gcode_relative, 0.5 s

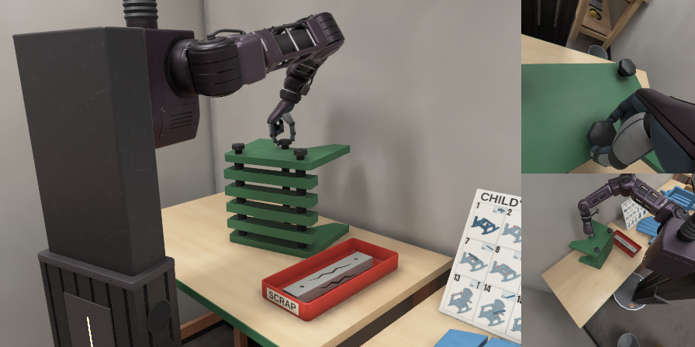R 523 -63 1044, 14 -22 -97, -55 79 -26, 18, tips 13 18 104, 12 61 105, 5 36 56, -8 33 51, -17 33 46. Base. Camera -625 -671 1290, 83 50 -26, 51 -86 -4

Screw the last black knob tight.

G91 G1 X0.7 Y-0.6 Z1.0 A0.0 B-0.1 C-51.6 S3.3
M100 (middle) 0.0 1.0 -2.1
M100 (ring) 0.2 0.7 -3.7
M100 (little) -0.8 1.1 -2.6
